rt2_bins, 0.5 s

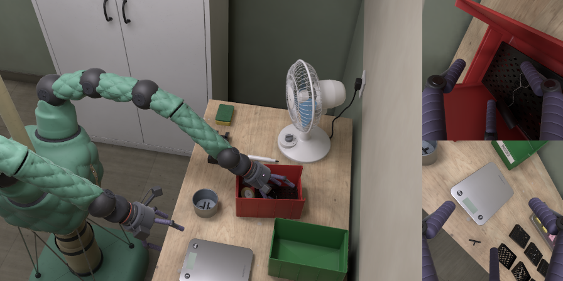R 587 -254 232, 66 20 -72, 75 -10 66, 102. L 893 69 77, 79 4 -61, -27 -88 -40, 82. Camera 887 -925 1468, -16 64 -75, 98 22 -2

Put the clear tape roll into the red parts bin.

0 128 128 128 128 128 128 0 100 123 171 128 128 128 50
